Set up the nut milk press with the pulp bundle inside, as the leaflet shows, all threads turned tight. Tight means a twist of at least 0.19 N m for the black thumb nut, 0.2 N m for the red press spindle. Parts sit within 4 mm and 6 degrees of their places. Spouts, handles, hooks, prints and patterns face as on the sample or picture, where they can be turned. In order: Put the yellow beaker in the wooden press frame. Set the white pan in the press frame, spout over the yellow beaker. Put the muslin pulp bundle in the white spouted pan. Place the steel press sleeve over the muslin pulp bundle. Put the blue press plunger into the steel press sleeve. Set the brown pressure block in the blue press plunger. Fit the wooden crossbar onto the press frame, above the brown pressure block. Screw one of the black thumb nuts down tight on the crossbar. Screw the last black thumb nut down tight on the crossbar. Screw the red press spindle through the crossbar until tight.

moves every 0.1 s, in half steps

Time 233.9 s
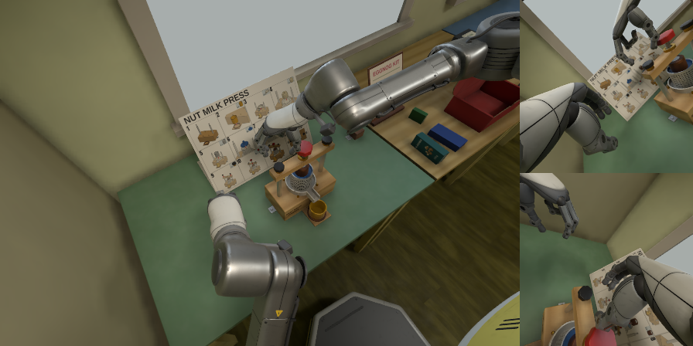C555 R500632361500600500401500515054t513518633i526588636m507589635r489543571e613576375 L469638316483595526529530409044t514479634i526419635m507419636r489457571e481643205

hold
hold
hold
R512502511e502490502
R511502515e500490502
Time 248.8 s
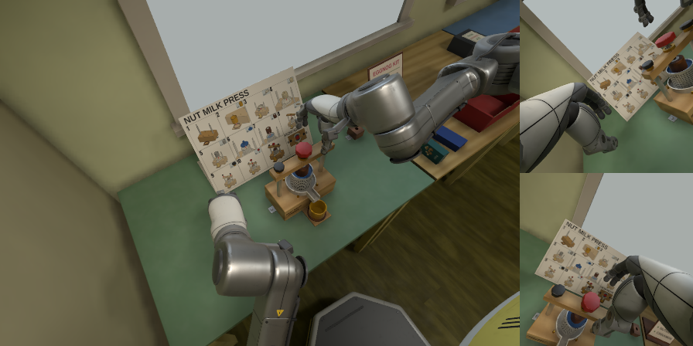C555 R522617360488599508457487589080t511503634i526599636m507599636r489543571e616584373 L469638316483595526529530409044t514479634i526419635m507419636r489457571e481643205

R560460458509500514500
R557474461508500512500
R548486467507500508500e524504501
R536492475505500505500
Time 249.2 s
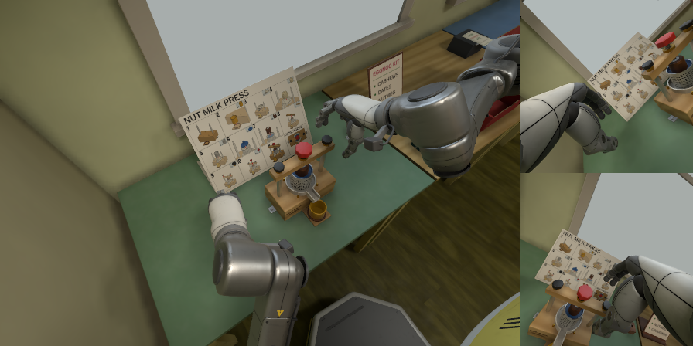C555 R532612353480597514458478588080t511503634i526599636m507599636r489543571e623586374 L469637316483595526529530409044t514479634i526419635m507419636r489457571e481642205

R522496484
R510498492
R505500497500500500500
hold
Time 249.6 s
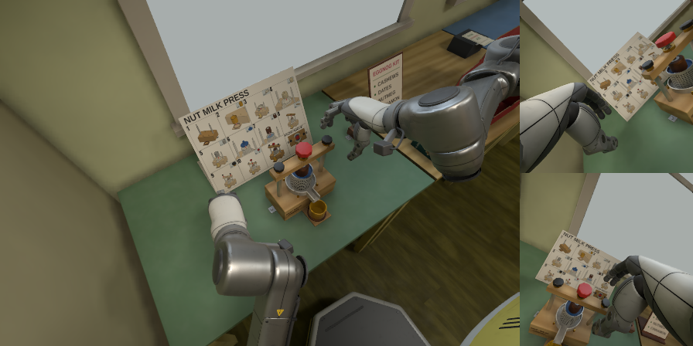C555 R534612351479597515458477588080t511503634i526599636m507599636r489543571e624586374 L469638316483595526529530409044t514479634i526419635m507419636r489457571e481642205

hold
hold
hold
R502498498
